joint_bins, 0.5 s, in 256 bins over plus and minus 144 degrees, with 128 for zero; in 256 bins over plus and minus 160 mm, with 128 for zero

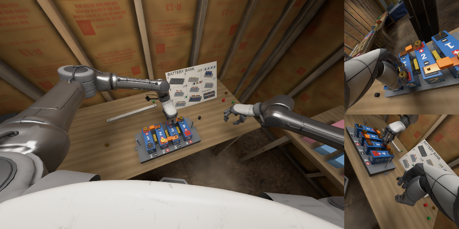R joints 24 77 -46 127 70 -41 -5, 506 -300 193, 1 0 -100, 55 83 1, 29, tips 15 28 134, 26 73 135, 7 73 135, -11 44 71. L joints 68 39 -84 95 113 -62 -83, 516 61 127, 1 -1 -100, 76 65 0, 13, tips 16 -37 133, 28 -66 135, 4 -65 134, -11 -47 60. Torso joints 923. Base. Head 5 55. Camera 129 6 760, 57 5 -82, 9 -100 0

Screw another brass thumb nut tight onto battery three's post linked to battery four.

128 128 128 128 128 128 128 70 128 128 128 128 128 128 128 128 128 128 128 128 133 118 124 121 124 106 95 1 125 144 139 129 119 133 128 120 132 128 128 128 128 128 128 128 128 128
